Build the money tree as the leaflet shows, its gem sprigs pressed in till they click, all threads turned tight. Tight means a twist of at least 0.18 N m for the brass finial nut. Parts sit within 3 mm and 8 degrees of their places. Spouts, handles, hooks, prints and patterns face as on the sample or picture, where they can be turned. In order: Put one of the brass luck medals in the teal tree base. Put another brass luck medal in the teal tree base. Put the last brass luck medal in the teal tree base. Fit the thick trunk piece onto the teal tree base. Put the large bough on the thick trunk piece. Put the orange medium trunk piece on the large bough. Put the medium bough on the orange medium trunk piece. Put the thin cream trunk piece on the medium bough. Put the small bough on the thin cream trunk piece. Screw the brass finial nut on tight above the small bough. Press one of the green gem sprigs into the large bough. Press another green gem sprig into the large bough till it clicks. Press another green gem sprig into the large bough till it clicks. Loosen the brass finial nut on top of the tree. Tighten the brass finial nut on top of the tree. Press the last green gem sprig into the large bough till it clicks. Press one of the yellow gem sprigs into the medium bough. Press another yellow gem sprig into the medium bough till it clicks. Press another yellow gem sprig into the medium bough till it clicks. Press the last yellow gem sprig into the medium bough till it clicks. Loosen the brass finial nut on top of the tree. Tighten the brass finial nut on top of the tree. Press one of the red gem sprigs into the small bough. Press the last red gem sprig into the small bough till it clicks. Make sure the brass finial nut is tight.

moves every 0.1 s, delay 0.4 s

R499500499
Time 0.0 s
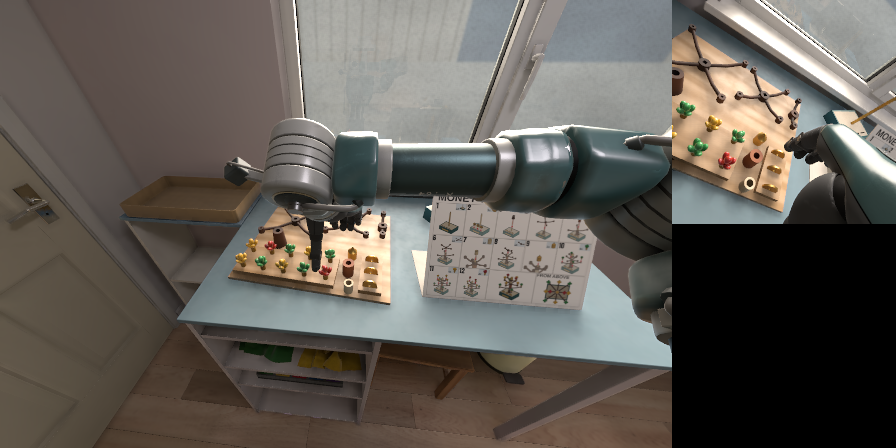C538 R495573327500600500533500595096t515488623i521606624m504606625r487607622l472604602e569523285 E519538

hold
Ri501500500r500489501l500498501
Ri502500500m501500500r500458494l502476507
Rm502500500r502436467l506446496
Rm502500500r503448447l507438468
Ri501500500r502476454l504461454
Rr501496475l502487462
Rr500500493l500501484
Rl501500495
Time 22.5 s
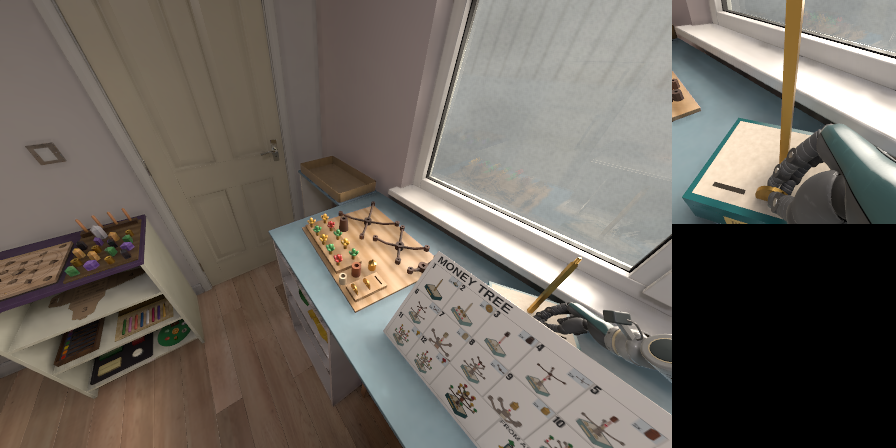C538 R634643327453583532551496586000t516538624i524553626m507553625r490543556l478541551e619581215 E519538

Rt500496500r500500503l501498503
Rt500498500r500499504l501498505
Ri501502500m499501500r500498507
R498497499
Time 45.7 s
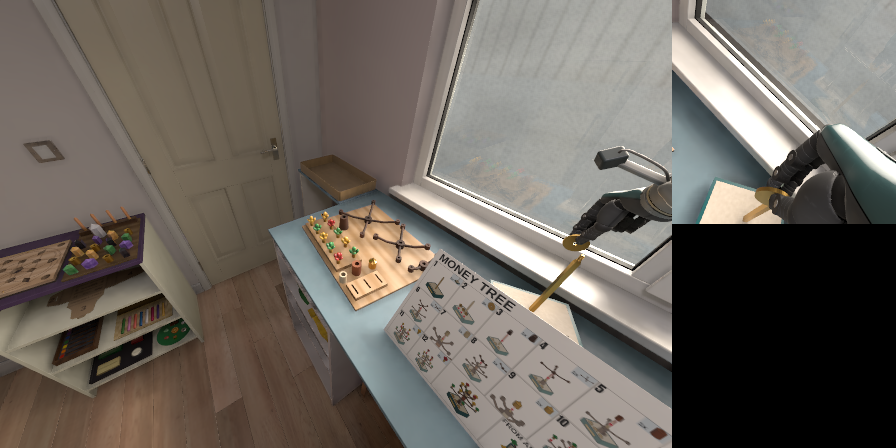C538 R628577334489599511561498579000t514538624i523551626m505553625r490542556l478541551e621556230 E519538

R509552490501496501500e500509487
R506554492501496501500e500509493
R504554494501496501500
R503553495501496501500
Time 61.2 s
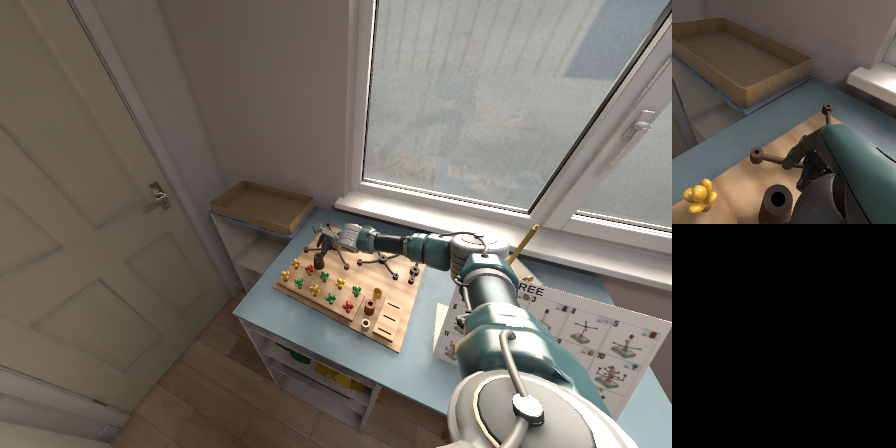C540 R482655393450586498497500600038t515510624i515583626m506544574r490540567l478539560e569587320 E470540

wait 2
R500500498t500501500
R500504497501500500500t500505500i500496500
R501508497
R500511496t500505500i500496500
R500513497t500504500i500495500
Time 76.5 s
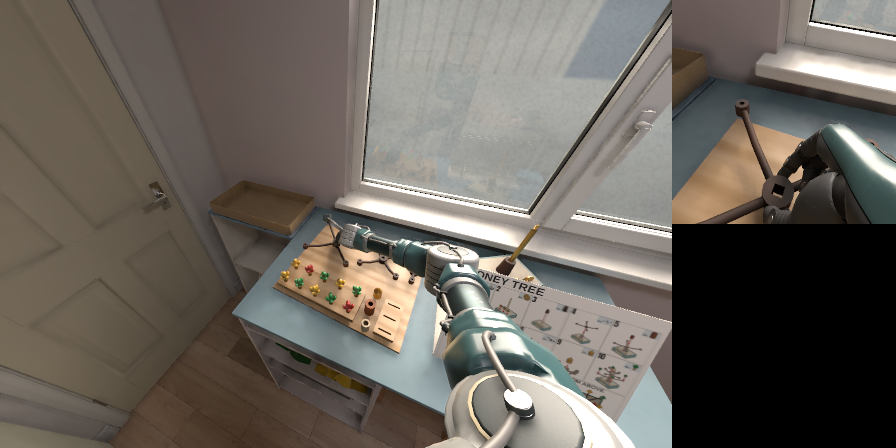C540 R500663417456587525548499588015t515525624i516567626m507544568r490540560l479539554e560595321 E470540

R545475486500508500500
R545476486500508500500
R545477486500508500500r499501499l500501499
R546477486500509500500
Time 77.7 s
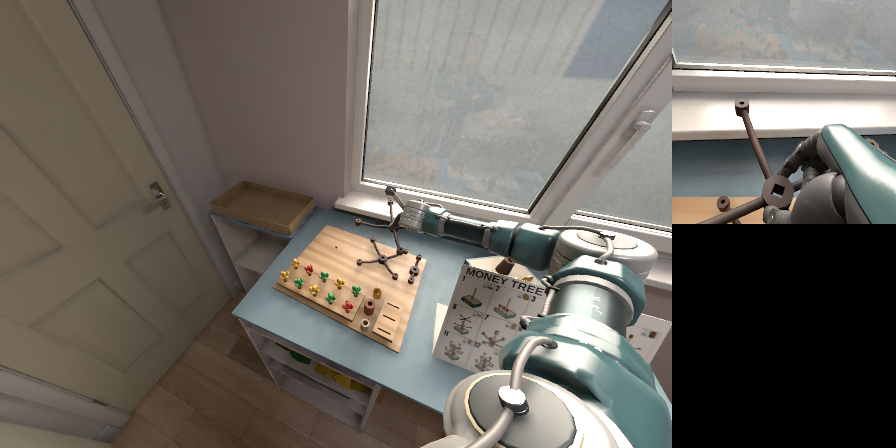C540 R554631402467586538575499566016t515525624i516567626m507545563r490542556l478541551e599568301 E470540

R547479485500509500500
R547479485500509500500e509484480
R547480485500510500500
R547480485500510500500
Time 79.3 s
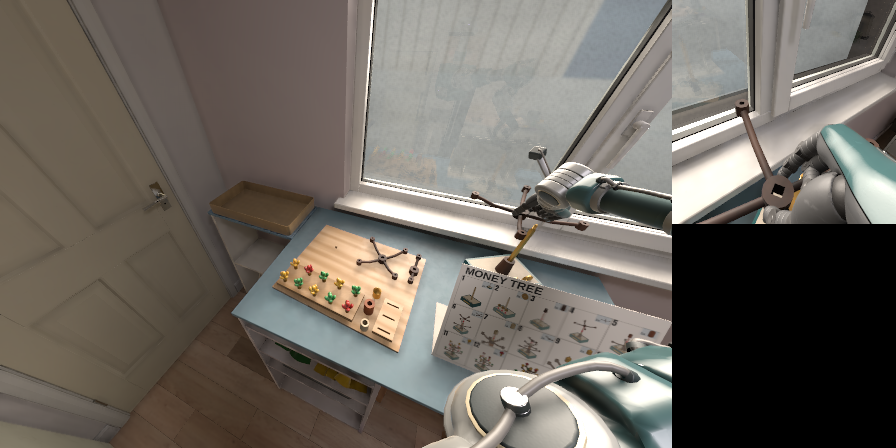C540 R639600380491587549598499518016t515525624i516567626m507545563r490542556l478541551e612539269 E470540

hold
hold
hold
hold
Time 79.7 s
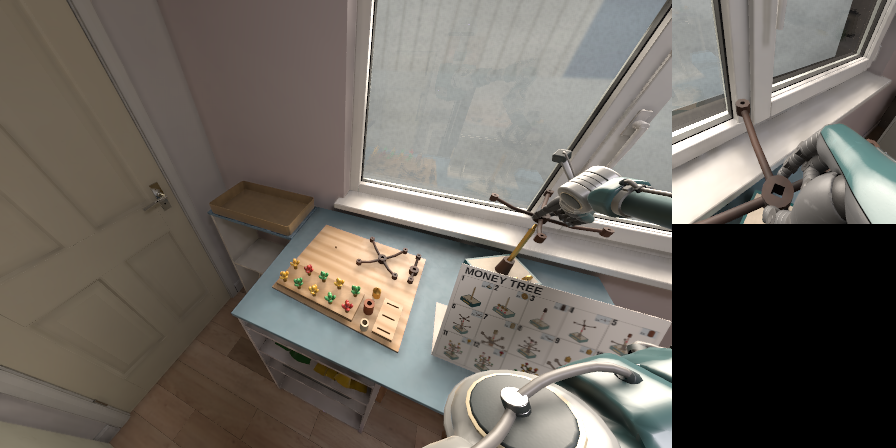C540 R649601377494587550599499513016t516525624i516567626m507545563r490542556l478542551e612539269 E470540

R498500499
hold
R498500499
hold
hold
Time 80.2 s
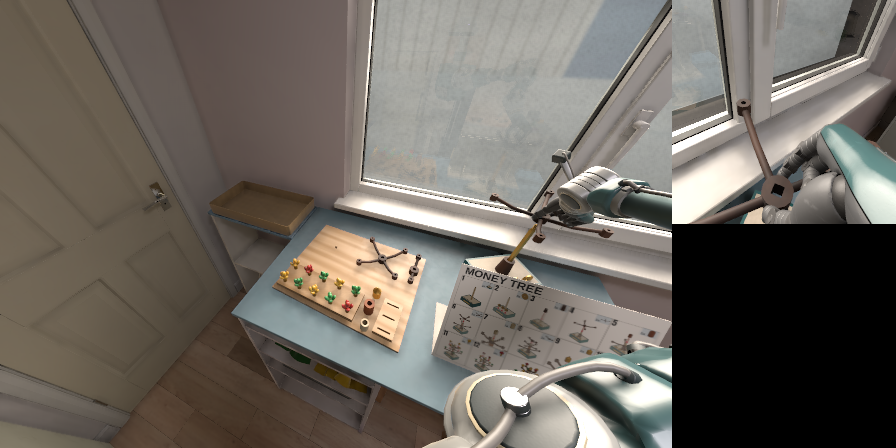C540 R649601377494587550599499513016t516525624i516567626m507545563r490543556l478542551e612539269 E470540

hold
R500501499500495501500
R501503499500490501500
R501505499500492500500
R499507498
R498510499
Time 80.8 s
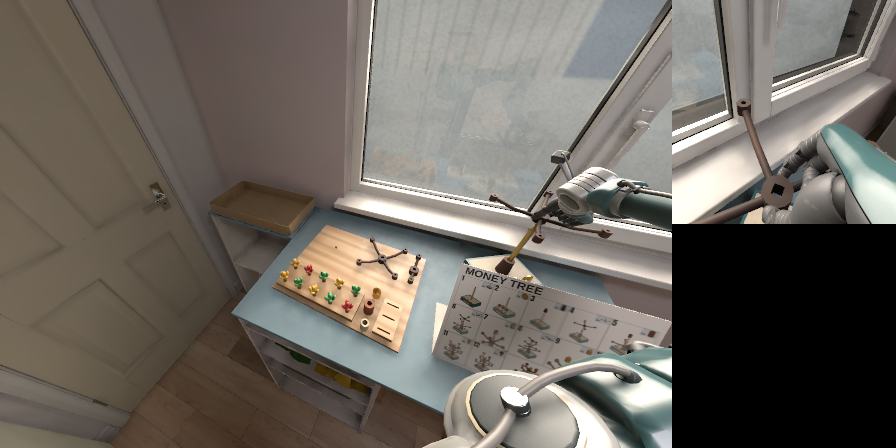C540 R649602377494587550599499513016t516525624i516567626m507545563r490543556l478542551e612539269 E470540

R498512499
R498513499
R499517499
R499529499
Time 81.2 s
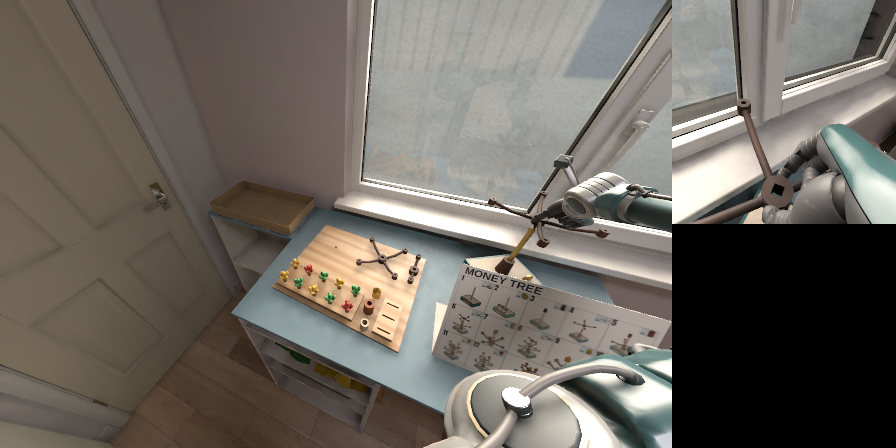C540 R649604377489587549597500523016t516525624i516567626m507545563r490543556l478542551e612540269 E470540

R498542499
R498548499
R498549499
R498548498
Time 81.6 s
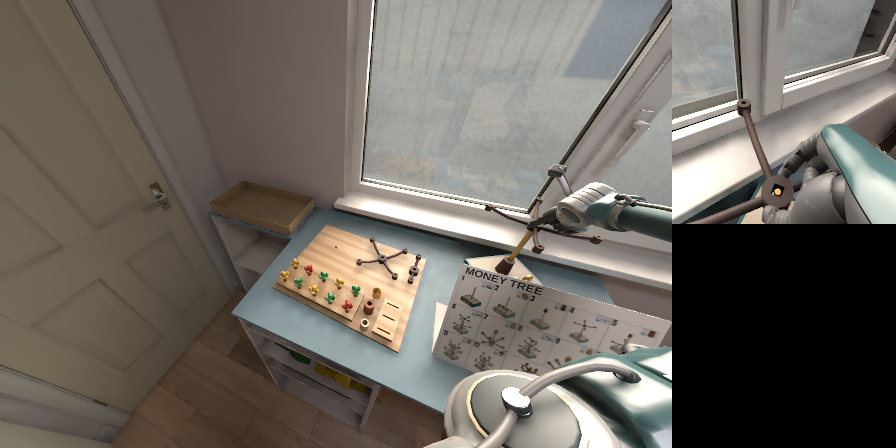C540 R649610377489587549597500523016t516525624i516567626m507545563r490543556l478542551e612541270 E470540

R498545498
R498531499
R498515499
R498505498
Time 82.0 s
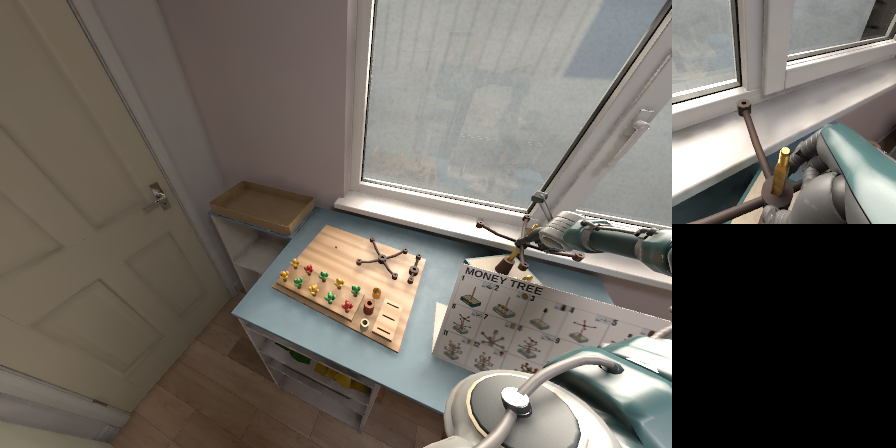C540 R649631377489587549597500523016t516525625i516567626m507545563r490543556l478542551e611548277 E470540

hold
hold
hold
R498498498500499500500t500511497i501489497
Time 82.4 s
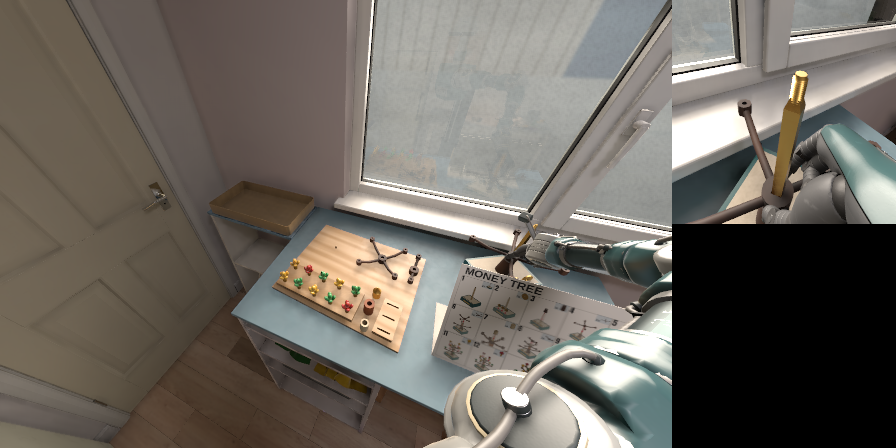C540 R649645377489587549597500523016t516525625i516567626m507545563r490543556l478542551e609554284 E470540

R498496498t500501500i500499500
R499487497500500500500t500499500i500501500
R500478493t500498500i500501500
R503472479t500498500i500501500
R504469467500499500500t500497500i500502500
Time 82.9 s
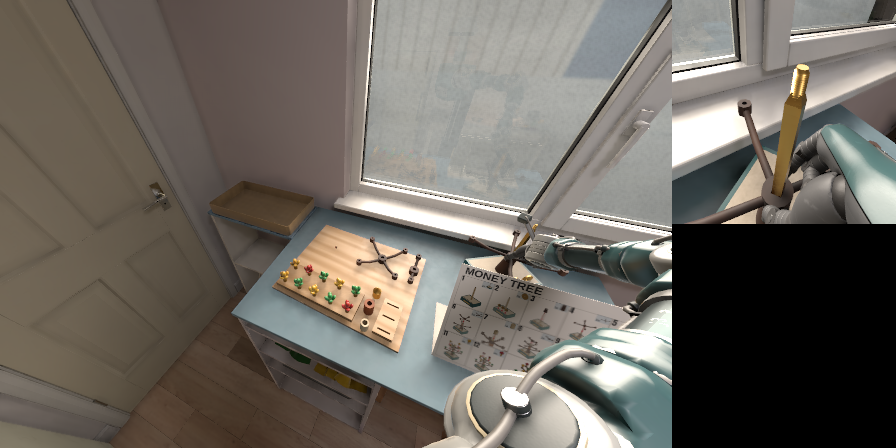C540 R649645377489587549597500523016t516525624i516567626m507545563r490543556l478542551e609554284 E470540

R493465472500497500500t500493500i500508500m500499504r500498503l500500502
R477463485500496500500t500489500i500512500m500498507r500498506l501498505e503479473
R461468492500495500500m500499509r500499504l501497505
R452476492500495501500r500500503l501498505
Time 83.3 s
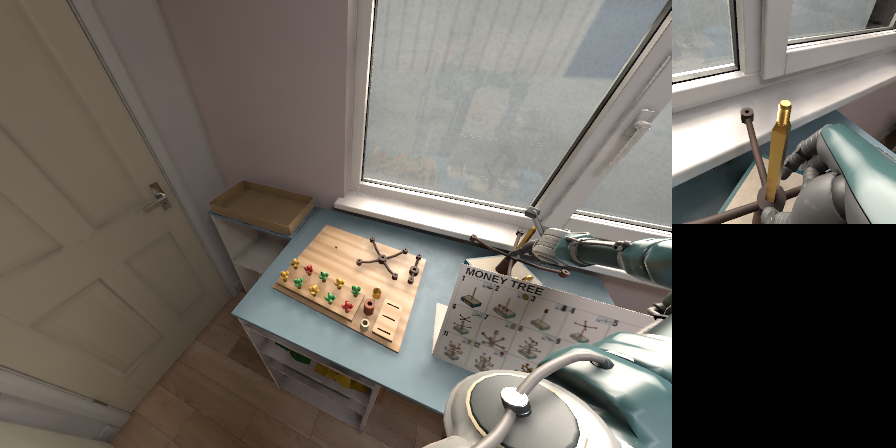C540 R650637373489587548597500523019t516523625i516569626m507545563r490543556l478542551e611549278 E470540

R448481491500495501500t499498500m499501504r500500502l500500503
R447482491500495500500l500500502
R447483491500495500500r500500502l500500502
R447485491500494501500m500500501r500500502
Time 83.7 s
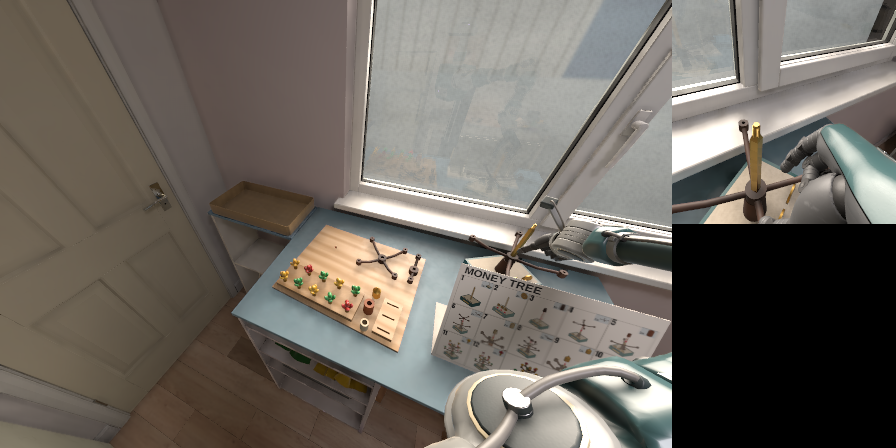C540 R642622366487587548596499528033t516513625i515580626m507543570r490541561l478540555e613538264 E470540

R446485491500494501500r500500502
R446485491500494500500r500500502
R446486491500494500500
R446487491500494501500
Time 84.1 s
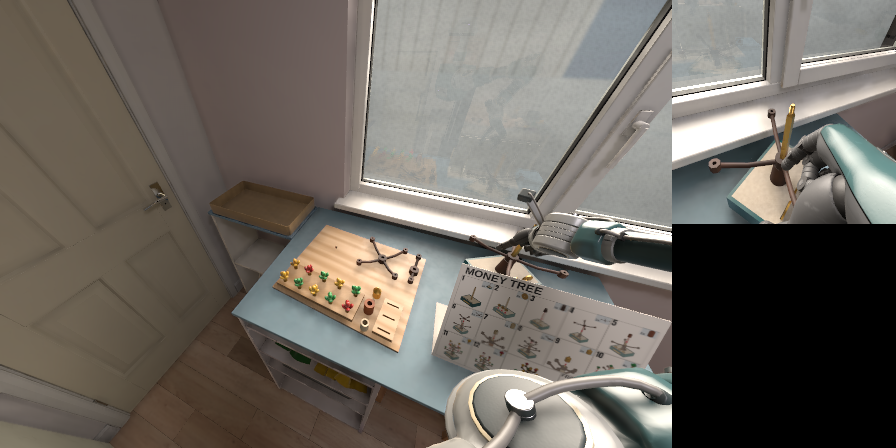C540 R620614361483587547594499535037t515511625i515582626m506544573r490541563l478540558e613534257 E470540

R446488491500494501500
R446489491500494501500
R445492491500494500500
R444496490500494500500
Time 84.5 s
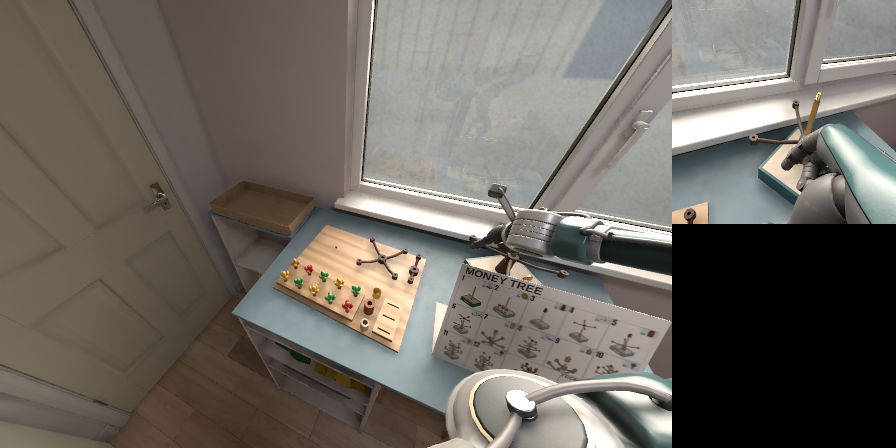C540 R597608357479587546590499543037t515511625i515582626m506544574r490541565l478540559e613532255 E470540

R444502490499494500500
R445507491500494500500
R447515491500494501500
R450523491500494501500
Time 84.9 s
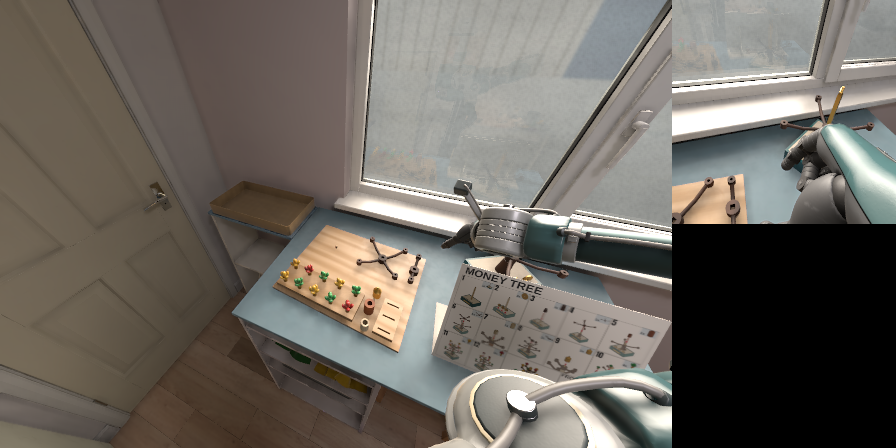C540 R573603353475586544586499551037t515511625i515582626m506544574r490541565l478540559e613534259 E470540

R455531492500494500500
R460538492500494500500
R468544493500494500500
R475548494500495500500
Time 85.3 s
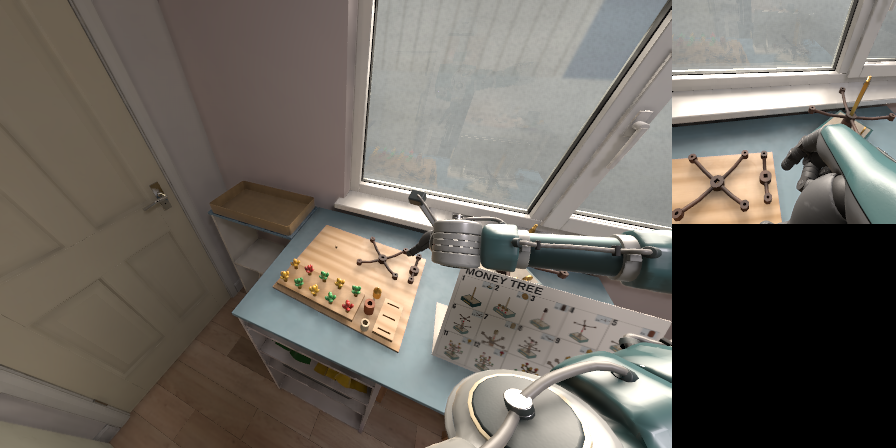C540 R550606349471587541581500558037t515511625i515582626m506544574r490541565l478540559e612543275 E470540

R481551494500495500500
R486553495500495500500
R491554496500495500500
R495552496500496500500
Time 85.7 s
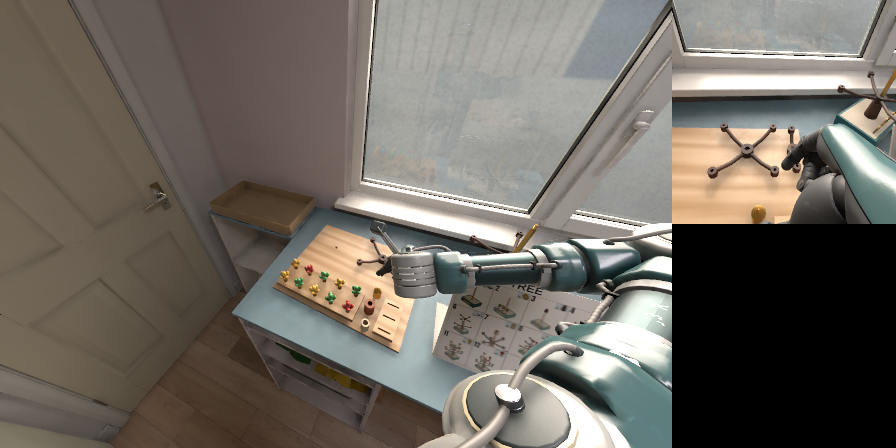C540 R533622346468587538576500565037t515511625i515582626m506544574r490541565l478540559e606559293 E470540

R498542497501497500500
R499529498501498500500
R499515498500499500500
hold
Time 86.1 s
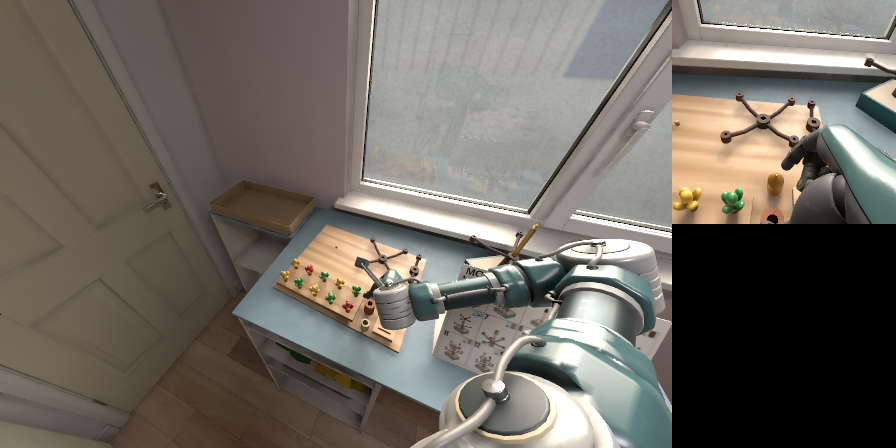C540 R526645345465587536571500570037t515511625i515582626m506544574r490541565l478540559e600572300 E470540

hold
hold
hold
hold
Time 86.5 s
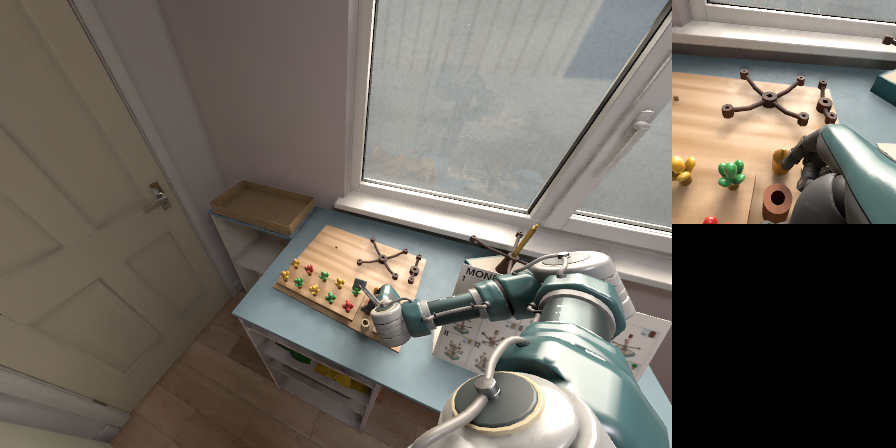C540 R525659344464586535569500573037t515511625i515582626m506544574r490541565l478540559e597580301 E470540

R501498499
hold
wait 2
R499504498t500504500i499496500
R499508498
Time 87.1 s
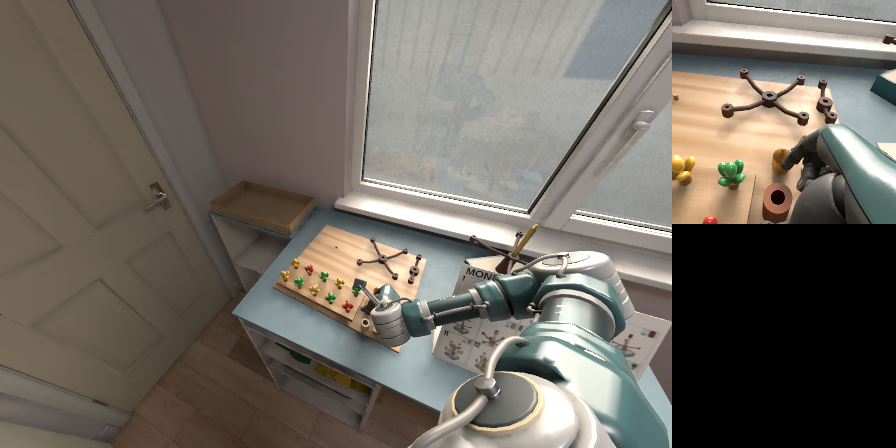C540 R526659345464586535569500573037t515511625i515582626m506544574r490541565l478540559e597579301 E470540

R499512499t500504500i500495500
R499513499500499499500t500504500i500493500e496503504
R499510498t500504500e497502503
R499506499500500500500t500504500i500493500
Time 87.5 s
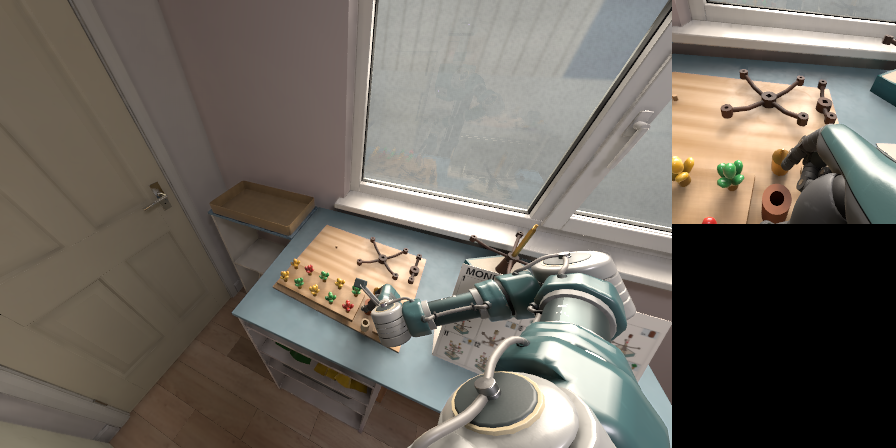C540 R526660345464586535569500573036t515512625i515581626m506544574r490541565l478540559e597580301 E470540

R500505498t500504500i500492500
R500503498t500505500i500492500
Rt500505499i500492499
Rt500505499i501492499
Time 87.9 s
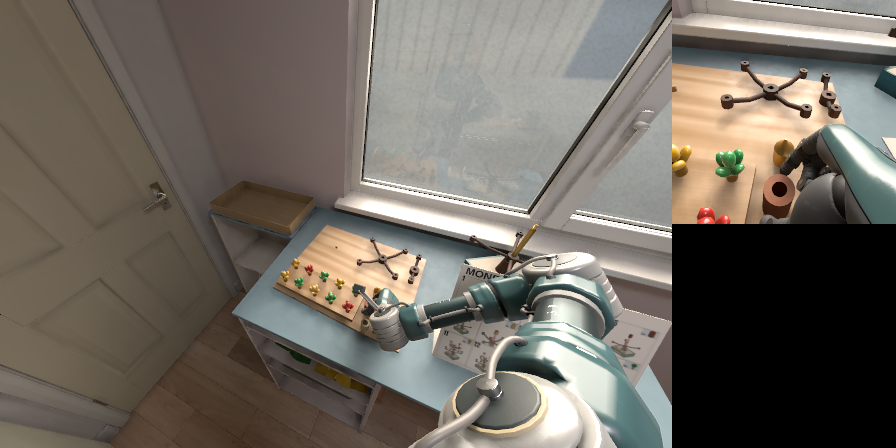C540 R525665345464587534568499573027t515517625i515574626m506544574r490541565l478540559e595582302 E470540

Rt500503499
Rt500509498i501490497m500500498r500500499l501500499
R500497499t501515497i502485495m500500497r500500497l501500497
R501488500500501500500t502519496i503483494m500500497
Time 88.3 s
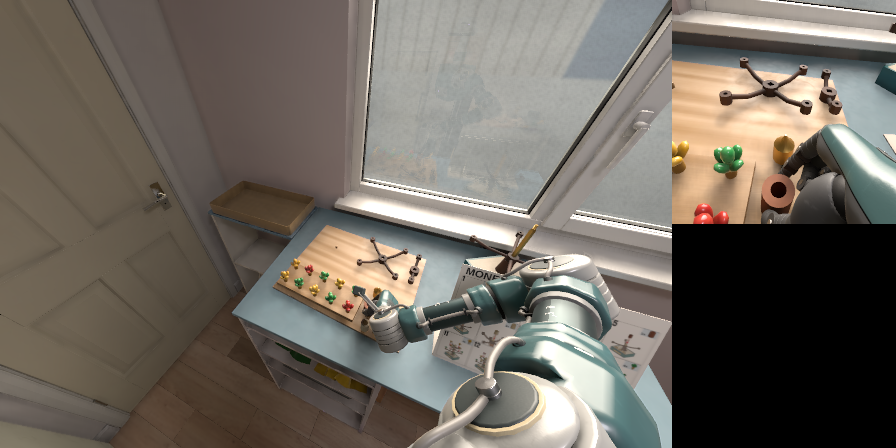C540 R526666344464587534568500573019t515521625i515566626m506544574r490541565l478540559e595583302 E470540

R505477503500502500500t502519496m500500497r500500497
R517469510500503500500m500500497r500500497l501500498
R528465516500505500500m500500497l501501498
R535465521500506500500
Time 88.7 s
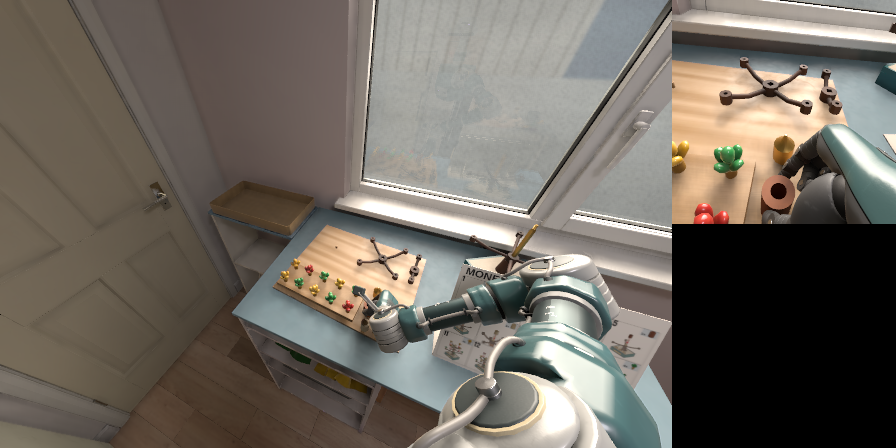C540 R526666344464587534568500573018t515521624i515564625m506544573r490541564l479540558e595583302 E470540

R538467523500507500500i501483494m500500497r500501497l500500498
R539470524501507500500
R540472524501507500500t503519496m500500497l500500498
R541473524500507500500m500500497r500501498l500501498
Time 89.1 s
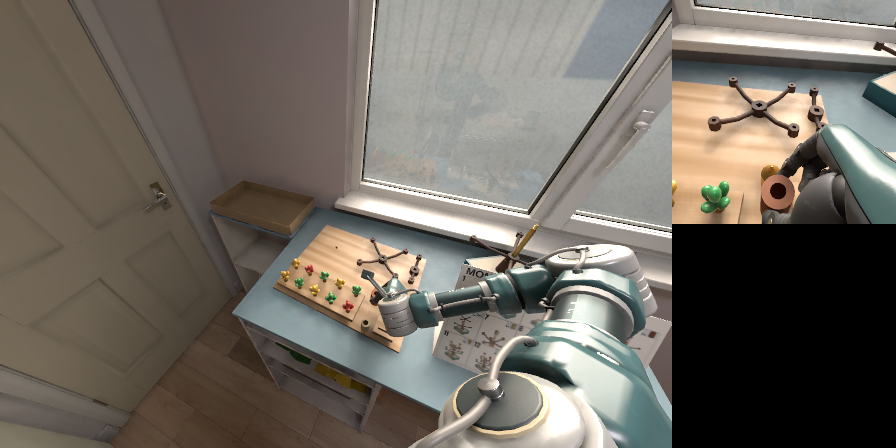C540 R533654349466587536572500570017t515522624i517564626m506544569r490541561l479540555e600572299 E470540

R542473524500508500500
R543474522500508499500
R543473520500508499500t501518496m500501499r499501499l500501499
R544473517501508500500e506485482
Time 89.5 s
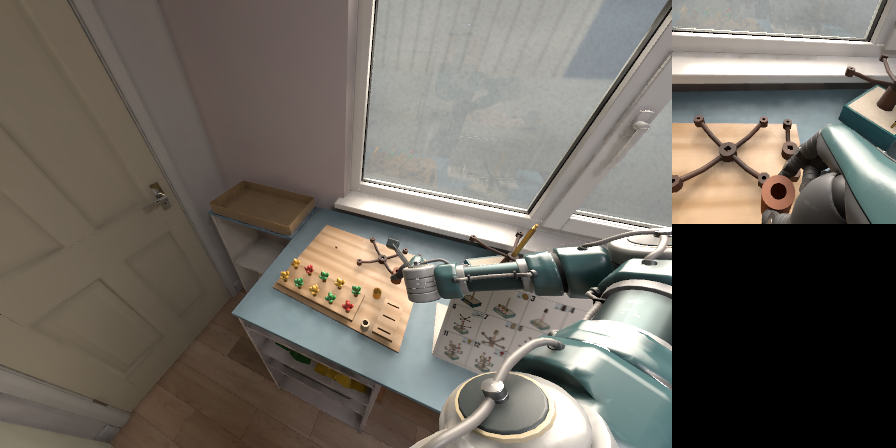C540 R550641360469587540579500562017t515522624i515563625m506544566r490541558l479540553e606558291 E470540

R545473515501508500500
R546473512500508500500
R546473510500508499500
R547473507500508499500
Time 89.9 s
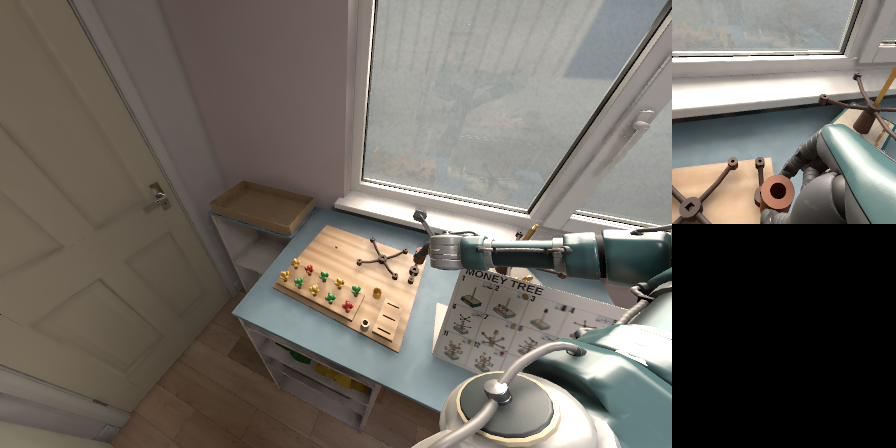C540 R569630370474587542585500552017t516522625i515563625m506544563r490542557l478541551e609548284 E470540

R547473505500508500500
R547473503501508500500
R548474501501508499500
R548474498500508499500
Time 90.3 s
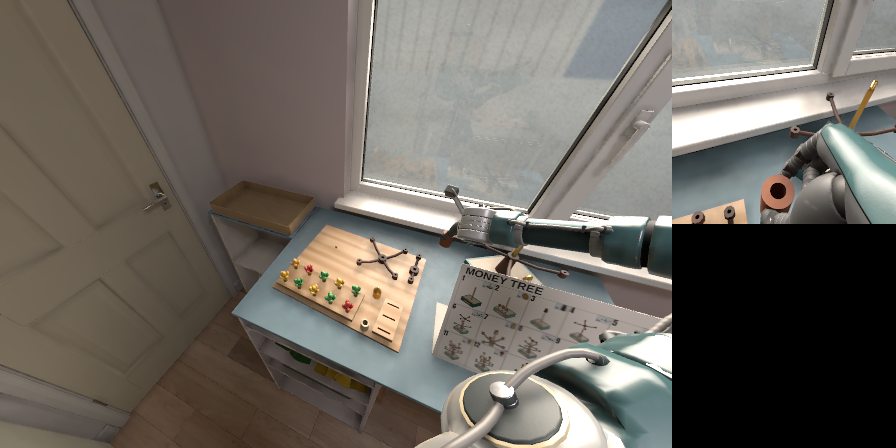C540 R587620376479587545590500543017t516522625i515563625m506545563r490543556l478542551e610541277 E470540

R548474497500507500500t500518496i503484495
R549475496500507500500
R549477496500507499500
R550482496500507499500
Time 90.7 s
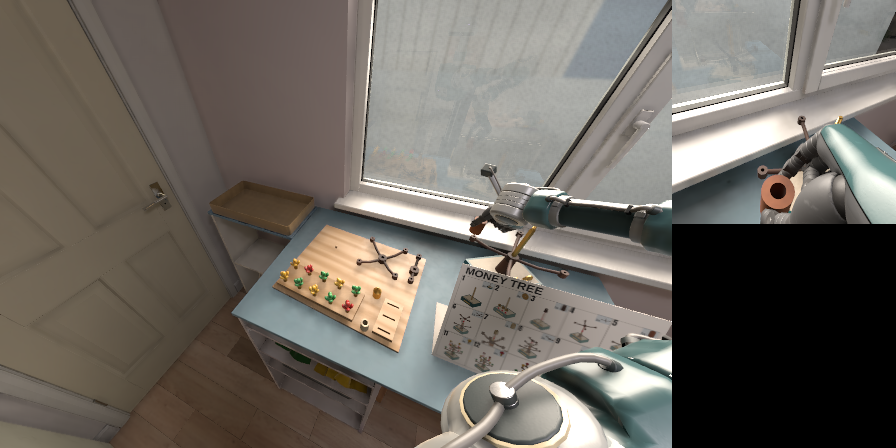C540 R611607379485587548595499531017t516522625i515563625m506545563r490543556l478542551e611536272 E470540

R548488497500506500500
R535500497500504500500
R519510498500503499500
R507509499
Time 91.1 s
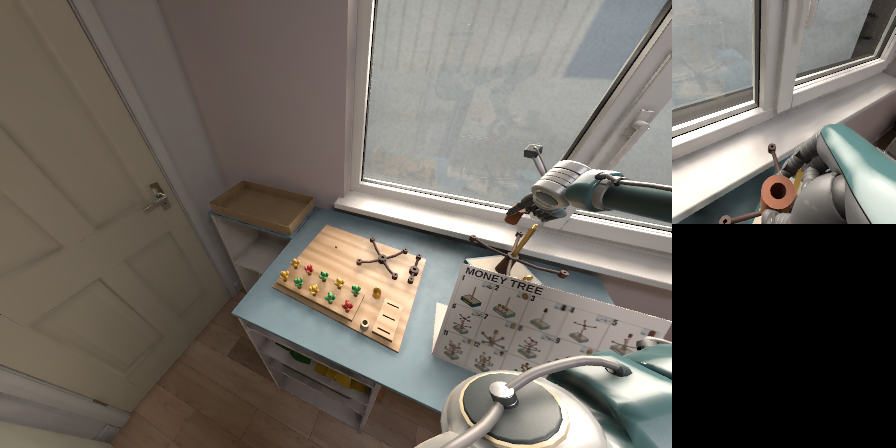C540 R633597378490587549598500520017t515522624i516564626m506545563r490543556l478542551e610532268 E470540

Rt502516496i502485495
hold
hold
Rt501518496i502484495
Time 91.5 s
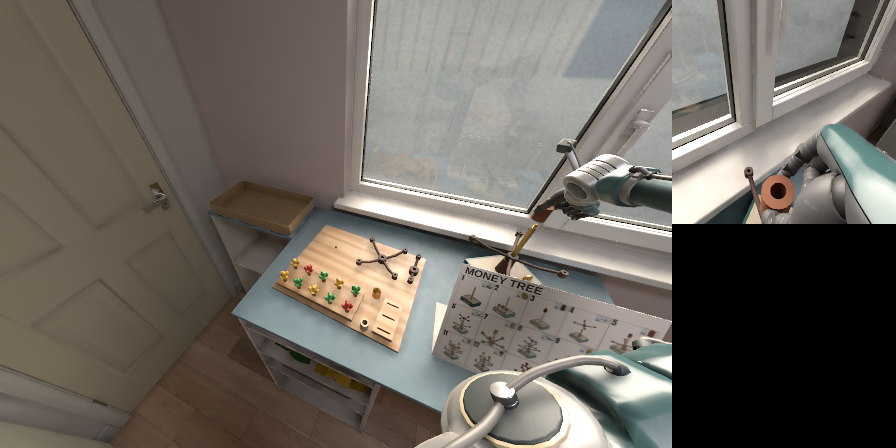C540 R648596377493587549599500514017t515522624i516564626m506545563r490543556l478542551e610534269 E470540

hold
R498500499
R497500499
hold
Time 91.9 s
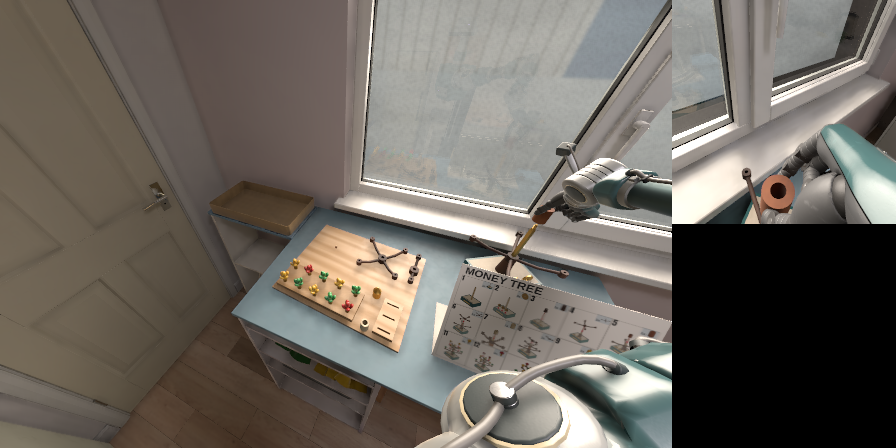C540 R649597377494587549599499513017t515522624i516564626m506545563r490543556l478542551e611534270 E470540

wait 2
R499500499e502508501
Re504513499
R499500499500500501500e505517498
Re505519498
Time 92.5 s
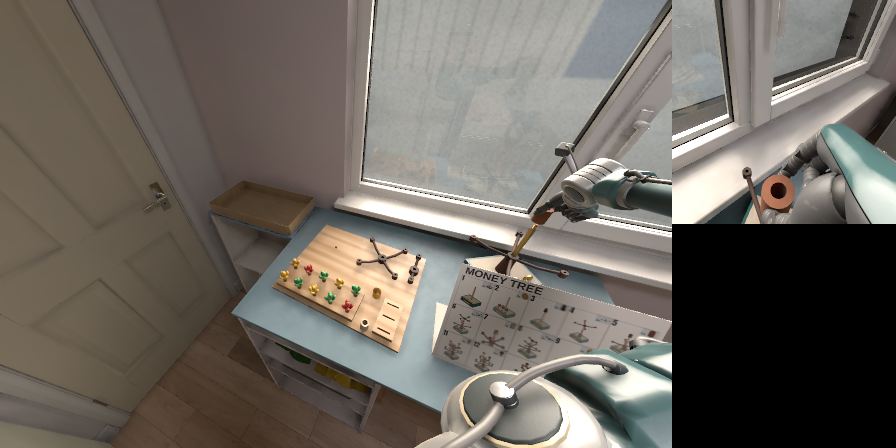C540 R649597377494587549599499513017t515522624i516564626m506545563r490543556l478542551e611534270 E470540

Re505520499
Re504519499
Re503518500
R498500499e502516500
